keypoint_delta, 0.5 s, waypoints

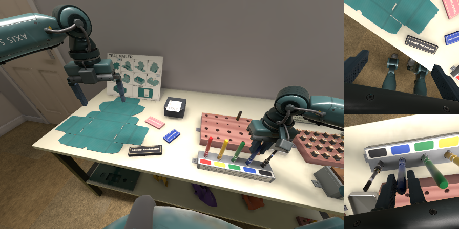R 303 386 269, 2 100 0, -99 2 13, 20. L -226 232 357, 0 100 0, 98 0 19, 110. Base. Camera 513, 0 64 77, 100 0 0

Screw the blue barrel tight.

R501500499480500540516500462 L500500500 B500500500
